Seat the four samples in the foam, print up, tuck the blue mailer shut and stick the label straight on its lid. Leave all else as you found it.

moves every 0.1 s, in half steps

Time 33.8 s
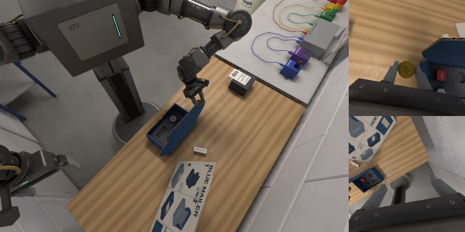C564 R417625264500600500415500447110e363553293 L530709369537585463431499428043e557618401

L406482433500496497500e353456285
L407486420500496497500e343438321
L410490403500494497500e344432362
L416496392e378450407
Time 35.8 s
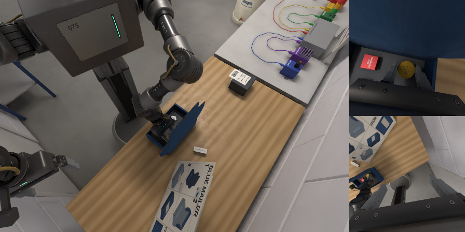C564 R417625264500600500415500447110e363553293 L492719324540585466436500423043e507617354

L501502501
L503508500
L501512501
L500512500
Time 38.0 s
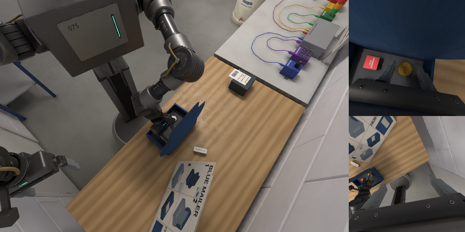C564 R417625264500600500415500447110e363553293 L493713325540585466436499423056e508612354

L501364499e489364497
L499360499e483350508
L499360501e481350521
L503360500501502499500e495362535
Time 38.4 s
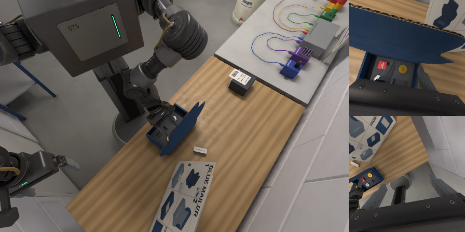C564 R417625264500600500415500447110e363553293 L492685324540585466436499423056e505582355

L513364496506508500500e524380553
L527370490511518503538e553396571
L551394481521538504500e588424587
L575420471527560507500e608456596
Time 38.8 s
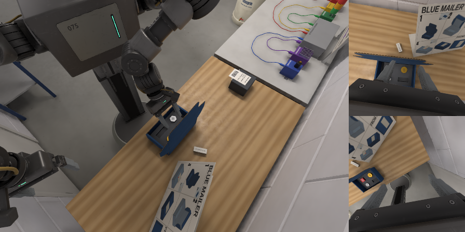C564 R416625264500600500415500447110e363553293 L498659322535588467426505433067e515561369

L591456464530574510500
L599482461528580512500
L601516460523584511500
L597542458515586513500
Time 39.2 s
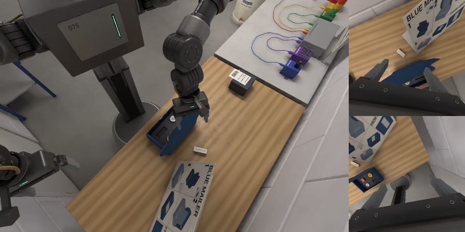C564 R417625264500600500415500447110e363553293 L517654315511596473402506483094e535563384

L579578467508572511500
L558608476506552509500e533592488
L531630489501528504500
L510638496
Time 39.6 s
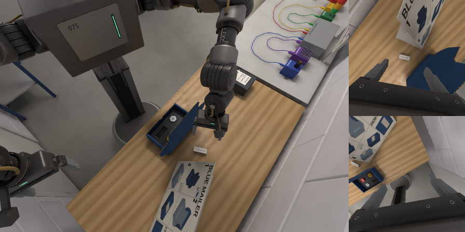C564 R417625264500600500415500447110e363553293 L530674310494597477402499522094e542581382

L500640500
L496640501e502604479
Re500504497 L496640501e496612482
L496636501
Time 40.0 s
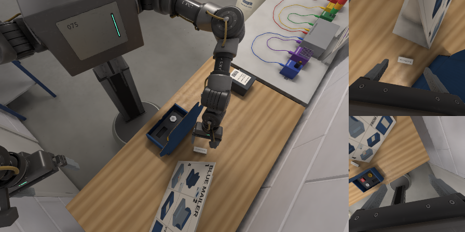C564 R417625264500600500415500447110e363553293 L530702309494597476403499523094e543601378

L496614501
L496582499
L496548501
hold
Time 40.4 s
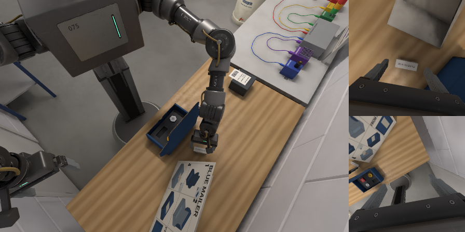C564 R417625264500600500415500447110e363553293 L530721310494597477403500523094e540615376

hold
hold
hold
hold
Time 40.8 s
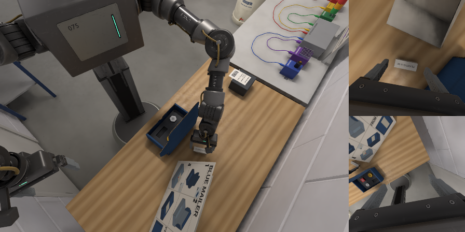C564 R417625264500600500415500447110e363553293 L530721310494597476403500523094e540616376

L500512500
L500522500
L499530501
L500528500
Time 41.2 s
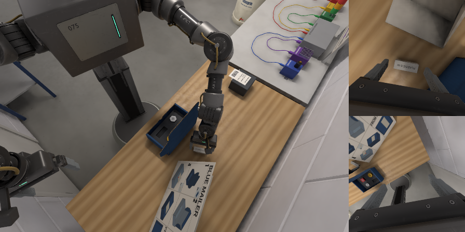C564 R417625264500600500415500447110e363553293 L530725310494597476403500523094e539619375

L500528500
L500524500
L500516500
hold
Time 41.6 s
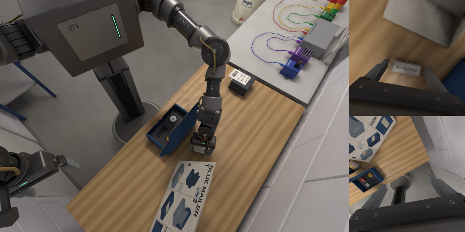C564 R417625264500600500415500447110e363553293 L530730309494597476403500523094e537622375

L500500500
L499500501500500500464
hold
hold
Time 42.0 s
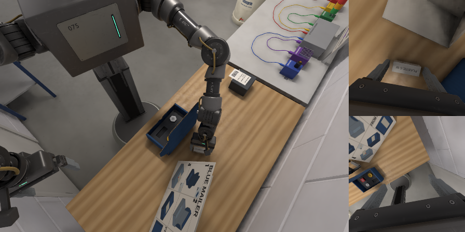C564 R417625264500600500415500447110e363553293 L530730309494597476403500523080e537623375

hold
hold
hold
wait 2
R520518506501492499460e513498502 L500472500
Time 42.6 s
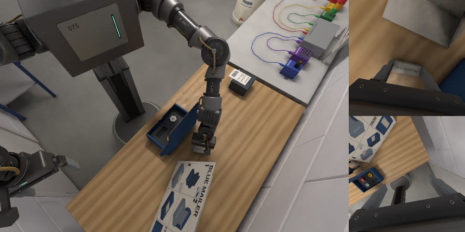C564 R417625264500600500415500447110e363553293 L530730310494597476403500523069e537623375

R542540512504482496460 L500438500
R566564519507472493460 L501400499
R583580522509464492460 L501380501
R592590525509460489474 L500364500
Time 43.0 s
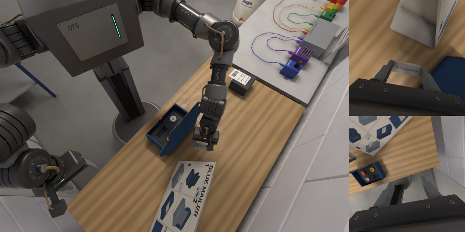C564 R431639268504600506429507430063e371559290 L530708309495597475403500523069e542609377

R596592526509458486500 L500360500
R596590526507458485500 L500362500
R596592526507458485500e571560492 L497358500
R596592526504460484500 L493360504503496500500
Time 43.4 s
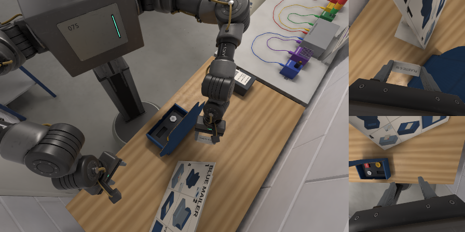C564 R449656272510599513450516415058e385572287 L530683309495597476403500523069e544590382

R596592526504460484500 L486364508503490500500
R596592526504460482500 L462378521504476501500
R595592525504460482500 L432394533504460501500
R590588523503462480500 L405428549506444500500
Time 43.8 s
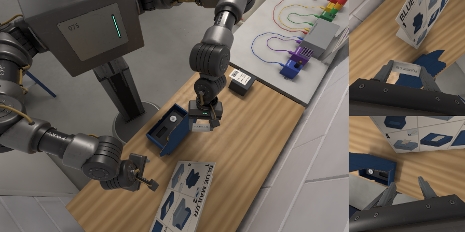C564 R471677279517596522482525405058e402587289 L520656314499597477400500501069e543574386

R586582522502464482500 L388460557506432500500
R571568518502470484500 L379484560506426500500e447460463
R551548512500480489500 L379500560503424500500e425452453
R525524506499490493500 L382522560500426497500e411460441
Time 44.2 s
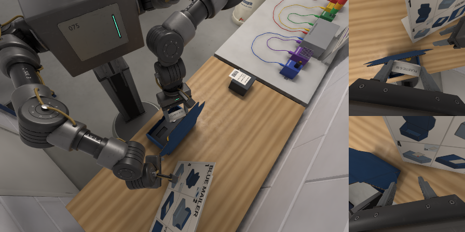C564 R484690282521594527503527404058e415600295 L497654326511598481413500451069e533565380

L386546558497432497500e402478431
R499498499 L409578547499446499500e413518426
L438606533499462499500e437562427
L467630518500478500500e464596435
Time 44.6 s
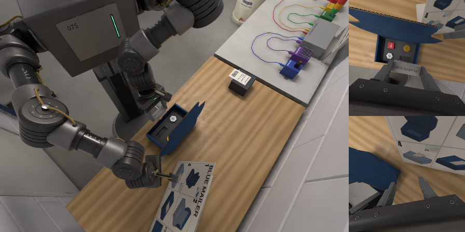C564 R484690282522594526504526404058e416601295 L479671335519597484435500424069e515568365

L491636506e482606450
L500638503499498501500e497620463
L499636501e503626475
L499634501
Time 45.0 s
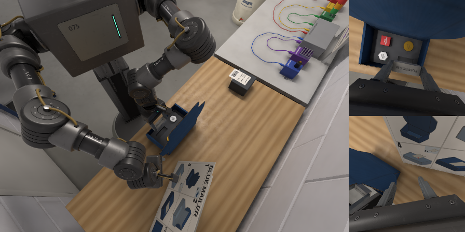C564 R484690282522594526503526404058e416601295 L479700335518597485436500423069e513592357

L499628501
L500602500
L501574501
L501538499
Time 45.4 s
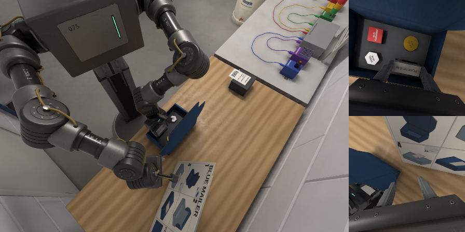C564 R484690282522594526503526404058e416601295 L479719335519597484436500423069e512612355

hold
L500498500
hold
hold
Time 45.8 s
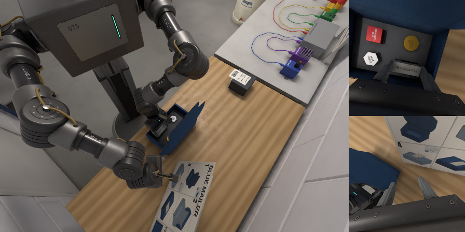C564 R484690282522594526503526404058e416601295 L479720335519597484436500423069e512613356

hold
L501508499
L501514499500498500500
L500518500
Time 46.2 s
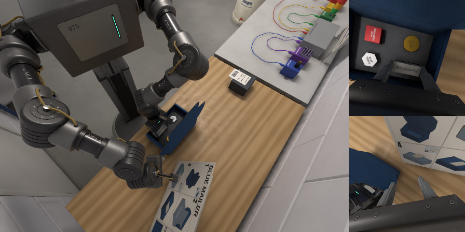C564 R484690282522594526503526404058e416601295 L479722335519597484437500422069e512614356

L500516500
L499518501
L500516500
L500514500e504526507
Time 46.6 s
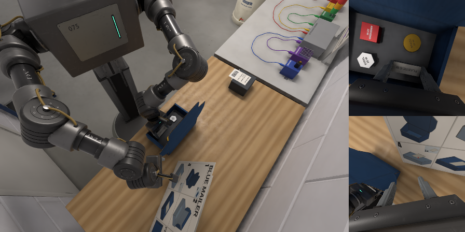C564 R484690282522594526503526404058e416601295 L479725335519597484437500423069e512618356

L500510500e508524509
Le506514506
hold
hold
hold
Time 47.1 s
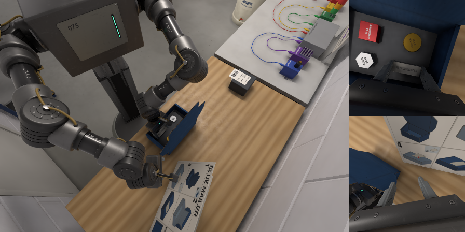C564 R484690282522594526503526404058e416601295 L479726335519597485437500422069e513621357

L500500500500500500514
L500498500500500500513
hold
L500492500
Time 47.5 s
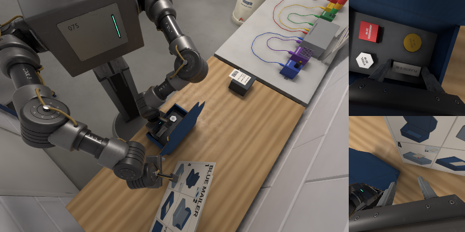C564 R484690282522594526503526404058e416601295 L479726335519597485437500422082e513620357

L500468500
L501442501500500500476
L506420506499496501500
L517412517497486506500
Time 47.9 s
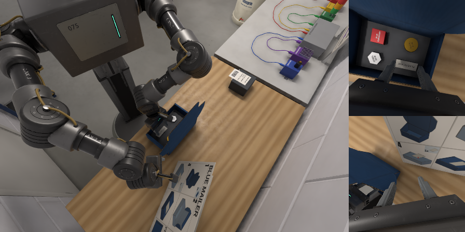C564 R484690282522594526503526404058e416601295 L480713336518597484439499421058e515613357

L548424540493462513500
Re499500501 L577448564489440520500e611460573
Re500502500 L600466581487424527500e635476606
L607478589487418530500e642490635
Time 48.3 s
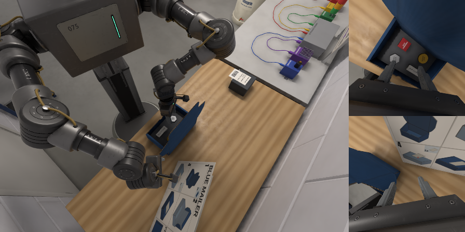C564 R484690282522594526503526404058e416601295 L493703347512598482472486405058e536603371

L605482590490416530500e633498658
L603482590491418531500e620496679
L601482588494418531500
L604482586495416532500
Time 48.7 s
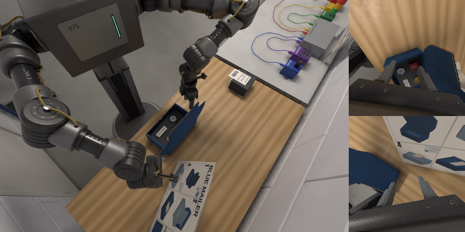C564 R484690282522594526503526404058e416601295 L515699365502598480533480408058e560603407

L604480572497412534500
L600480553501410535500
R500500500 L589478519504410538500
L577478484505410537500e501490558
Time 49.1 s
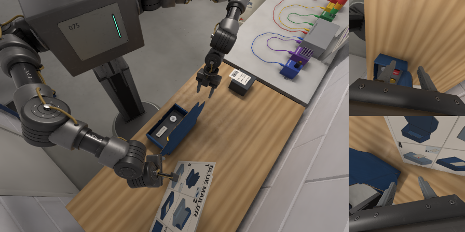C564 R485690283522594526503526403058e416601295 L535695376490597477585496447058e566603442

L564478445508412537500
L553480423511416537500
L537484424510432530500
L525488442508452520500
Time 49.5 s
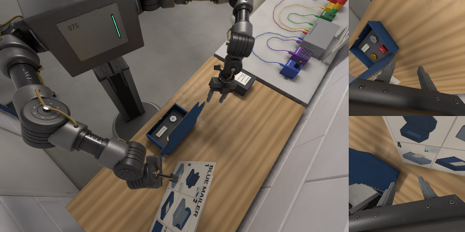C564 R484690282522594526503526404058e416601295 L547691362479594474597523507058e566602438

L512494469504476510500
L503498489501490504500
hold
L499498501
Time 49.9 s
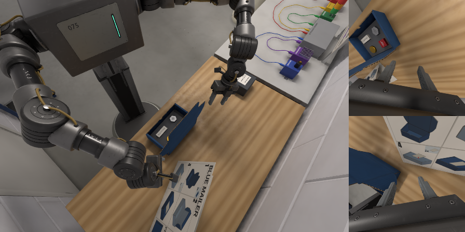C564 R484690282522594526503526404058e416601295 L548690359478594474595527515058e566602435

hold
R493500507 L491500506
R480500522e470484484 L473500515
R467500535e456480473 L459500527e498500521
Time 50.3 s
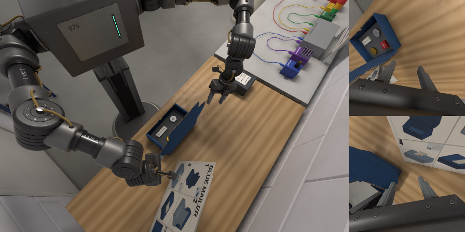C564 R482690285521594526503526404058e413600294 L545690361478594474595526515058e566602436

R460502539e452484471 L453500532e498496521
R457504542501500499500 L452504534
R460508548503500497500 L445510529497502503500
R470512555506494494500 L440512519493506504500
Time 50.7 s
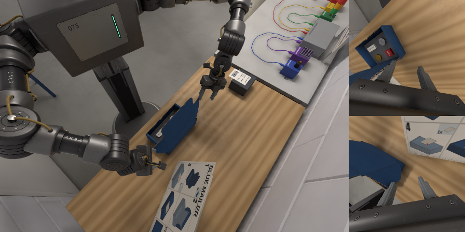C564 R474692293523594526504526404058e403598288 L535692368478594473595527514057e567603441

R484512564507486490500 L435512505487514504500
R504510561504470482500 L442510487480530500500
R524504547499452473500 L458504469475548494500
R539494534492436466500e518498510 L475494455469564486500
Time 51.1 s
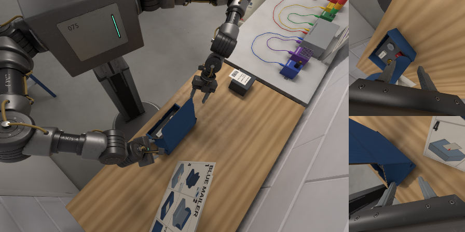C564 R475693304528590534532524408058e399600286 L525693364472590466596524485058e567607441

R548488526488426462500e528488514 L486486449463574480500e497498475
R548484520483422460500 L492484452462578476500
R541482516478422460500 L492482458465578473500
R531484514476430464500 L490484467469570471500
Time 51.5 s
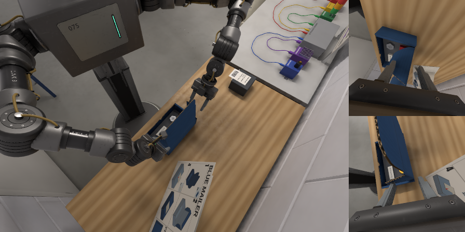C564 R484690308532586539579498439058e405597289 L523690355467586461574498433058e566606436

R523486511478438469500 L490484473473562473500
R515490510485456479482e513496507 L493490482482544479482
R507494504493480490500e500502500 L497496491492520489500
Le503496497
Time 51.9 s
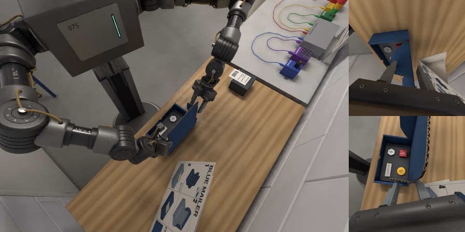C564 R487688310532586540591483463040e408595290 L522688352468586461553482417045e566605433

R500500500500500500500 L497500500
hold
hold
hold
hold
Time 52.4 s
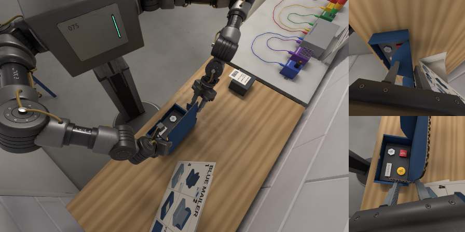C564 R487688310532586540591483463040e408595291 L522688352468586460554482418040e566604433

R484504513496500493500 L484504513494502494500
R470508527489498486500 L472508525487504487500
R463516531483498480500 L463516531483504480500
R466522531480496477500 L464524529482504479500
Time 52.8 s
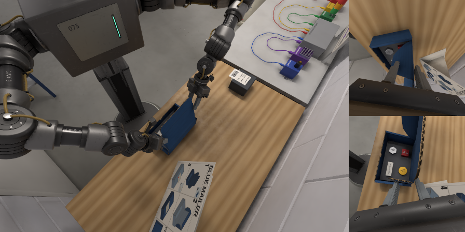C564 R482690313539586534590472466040e401595287 L517690356474585455550472418040e566606436

R469530528483498480500 L467532527483502480500
R472536525487500484500e462540481 L470538524487500484500
R474540522490500490500e468552484 L472540522494500489500
R477542520493500496500e483544491 L474542520499498493500
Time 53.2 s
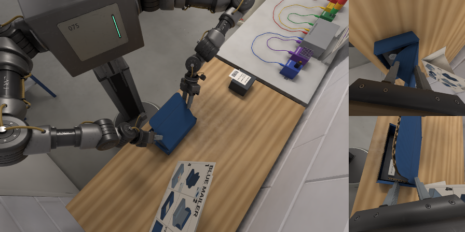C564 R476697319549584525586458471041e394602284 L511697361484584447545458421040e566614437

R481538515493502501500e501528501 L479538515503498494500
R483538514494504506500e514520506 L483538514506498494500
R490528510494504506500e514516506 L491530508507498493500
R496522507494502506500e510518504 L494524506506498494500
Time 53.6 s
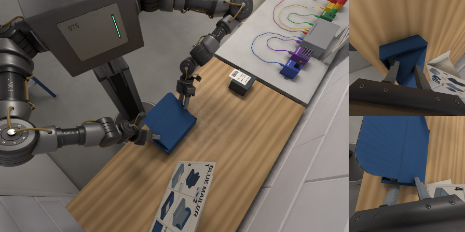C564 R472704321547586520587459471041e395607284 L508704364489586450544459420040e565619433

R500512503e510510504 L497512500504498496500
Re504502501
hold
hold
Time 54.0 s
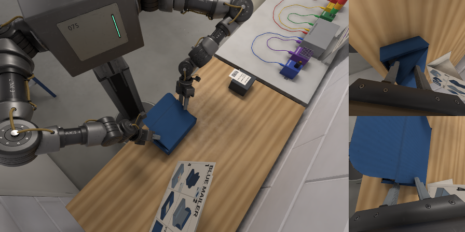C564 R472705322546587519587460472041e396608284 L508705364491587451544459420040e565619430

L503496506
L511490514501500501500
L521484527
L527480536499502501488
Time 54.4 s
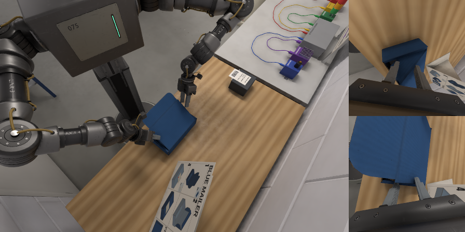C564 R472705321546587519587460472041e396608284 L510703367490587452544460420040e565617434

L517482526489510511500
L501484510476522521500
L489482500459532529500
L483474497443540536500
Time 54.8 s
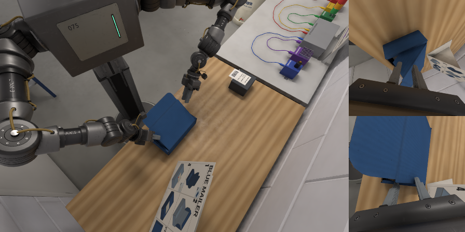C564 R472705321546587519587460471041e396608284 L510699370468573439538451422028e564618455

L477466503432540536500e484516569
L470464512425538538500
L459464527422532535500
L450466538425524532500
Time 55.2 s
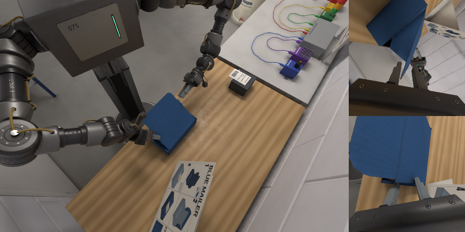C564 R472705321546587519587460471041e396608284 L503692373438525426536424445028e561624465

L450472541436516526500
L454480534455510519503
L459488504474504511500
L461496474489502506492
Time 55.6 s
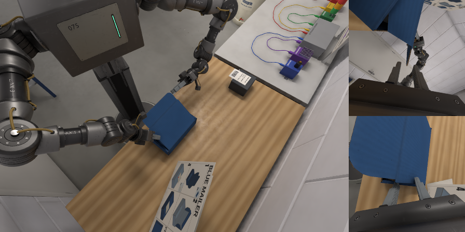C564 R472705322546587519587460472041e396608284 L494688376432497427542416465031e559635463

L468500464
L476500473500500500469
L487500487
R500502500501502504500 L494502497496500493500
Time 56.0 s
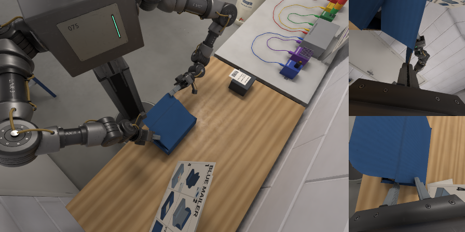C564 R472705321546587519587460471041e396608284 L490688372432496427542416466002e559639458

R506500486504514521500 L494514503478500472500
R513502468510530541509 L491524506457500447500e500506483
R523522452512550555500 L493534504443500433500e500510477
R524542448512560558500 L497540503437500425500e499512479
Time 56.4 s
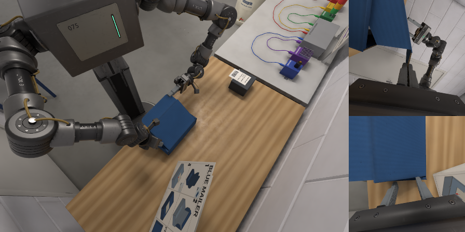C564 R475708314523596517584489448050e407605290 L488694373431499427506400495002e559640455

R519546470507544538500 L501544499433500420500e497516480
R510540493 L506544494431500419500e496516479
R501530501499504504500 L510540490433500420500e493518487
R500522500 L513536487434500422500e492518494
